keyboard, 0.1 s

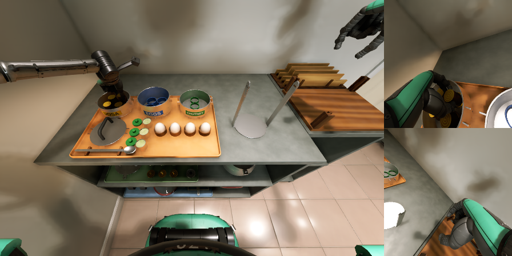R 446 146 400, 0 100 0, -26 0 97, 29, tips 15 16 124, 15 77 125, 6 43 74, -10 40 66, -22 39 59. L -335 379 494, -5 100 5, 67 7 -74, 27, tips 15 -26 124, 23 -68 125, 7 -68 125, -9 -41 60, -21 -40 55. Base. Head 0 42. Camera 1245, 0 79 62, 100 0 0

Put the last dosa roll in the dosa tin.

L> a1 f4 s1 x3 thumb -1 2 0 index 0 -1 0 middle 0 -1 1
